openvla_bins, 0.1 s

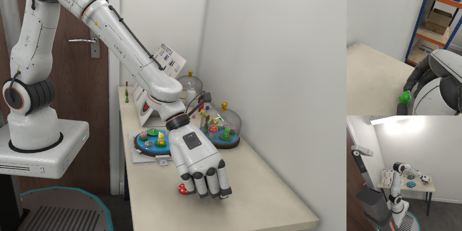R 111 198 659, 27 85 45, 35 34 -87, 11, tips 24 43 154, 25 89 157, 9 62 105, -14 57 94, -30 55 85. Base. Camera 1233, 9 -90 -42

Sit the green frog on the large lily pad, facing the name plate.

128 128 128 128 128 128 14 128 130 128 128 126 128 128 128 128 128 128 128 128 128 128 128 128 128
